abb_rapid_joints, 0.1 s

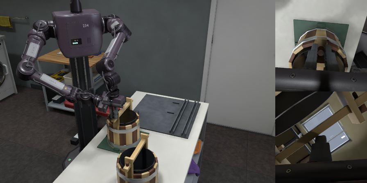R joints 57 27 -108 86 26 -2 93, 531 117 1060, 53 83 -17, -68 53 50, 0. L joints 94 -4 -127 44 -64 29 -81, 621 48 1060, 1 0 -100, -69 -72 0, 12. Torso joints 922. Base. Camera 1727 -248 1778, -83 32 -45, 37 93 -1
T_ROB_R: MoveAbsJ [56.8,26.8,-107.7,86.4,26.0,-2.5,93.1], vmax, fine, tool0;
T_ROB_R: g_MoveTo 0.0;
T_ROB_L: MoveAbsJ [94.1,-4.0,-127.3,43.6,-64.3,29.0,-80.6], vmax, fine, tool0;
T_ROB_L: g_MoveTo 12.4;
Set_torso [922.1];
Set_base [0.0,0.0,0.0];

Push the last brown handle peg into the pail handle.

T_ROB_R: MoveAbsJ [56.9,26.9,-107.7,86.6,25.8,-2.7,93.1], vmax, fine, tool0;
T_ROB_L: MoveAbsJ [94.3,-3.6,-127.1,44.3,-64.4,28.6,-80.3], vmax, fine, tool0;
T_ROB_L: g_MoveTo 24.4;
Set_base [0.0,0.1,0.0];
